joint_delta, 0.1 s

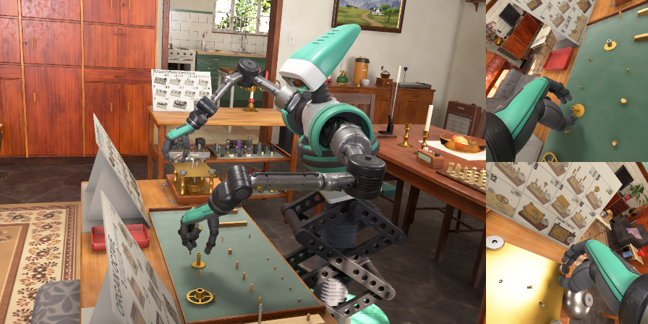R joints 137 34 -123 108 72 -59 80, 588 -92 116, -1 -2 -100, 100 -2 -1, 30, tips 15 24 125, 24 69 125, 6 69 125, -10 40 66, -21 39 60. L joints 33 83 -16 81 110 -64 -49, 527 504 62, 0 0 -100, -81 58 0, 30, tips 15 -24 124, 24 -69 125, 6 -69 125, -10 -40 66, -22 -39 60. Torso joints 133. Base. Camera 603 1579 595, -15 -95 -27, -99 13 8

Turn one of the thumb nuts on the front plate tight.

R480571506488585645167499t500500500i500500500m500499500l500500500 L500498499499499500499501t500500500i499500500m500501500r500500500l500500500 T501 B500500500
